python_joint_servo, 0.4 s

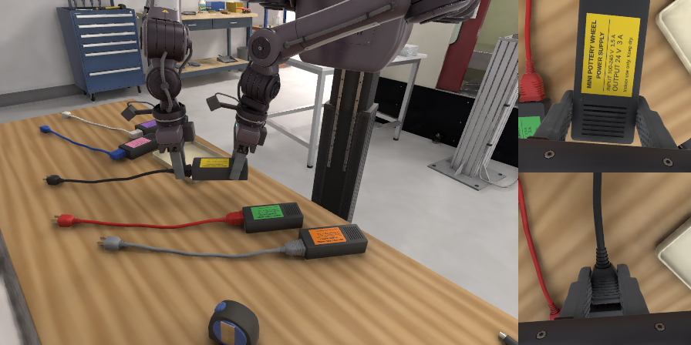R joints 97 36 -119 84 -65 12 14, 528 -212 88, -5 7 -100, -83 -56 0, 25. L joints 95 0 -114 89 -53 -4 123, 449 -113 90, 15 -21 -97, -82 -57 0, 58. Torso joints 763. Base. Camera 1008 268 472, -75 -42 -50, -51 86 4
right.servo_j([1.693, 0.634, -2.070, 1.467, -1.134, 0.214, 0.251])
right.gripper.move(0.025)
left.servo_j([1.654, 0.006, -1.991, 1.554, -0.934, -0.061, 2.154])
left.gripper.move(0.058)
torso.move(0.763)
base.move(0.000, 0.000, 0.000)

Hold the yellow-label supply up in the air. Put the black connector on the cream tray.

right.servo_j([1.694, 0.643, -2.075, 1.455, -1.133, 0.195, 0.240])
right.gripper.move(0.000)
left.servo_j([1.656, 0.008, -1.992, 1.567, -0.952, -0.055, 2.162])
left.gripper.move(0.048)
